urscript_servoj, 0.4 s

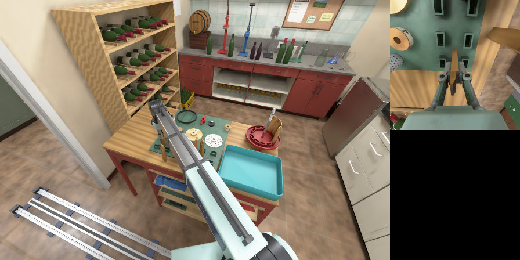R joints -20 91 151 153 0 -90 135, 771 259 106, 1 0 -100, -91 42 -1, 13. Torso joints 623. Base. Camera 37 157 828, 72 -11 -69, -15 -99 0
servoj([-0.3460, 1.5845, 0.151, 0.153, -0.0051, -1.5780, 2.3478])
rq_move(221)
set_torso([0.623])
set_base([0.000, 0.000, 0.0000])

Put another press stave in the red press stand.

servoj([-0.3449, 1.6215, 0.151, 0.154, -0.0051, -1.6145, 2.3465])
rq_move(255)
set_base([0.000, 0.000, 0.0001])
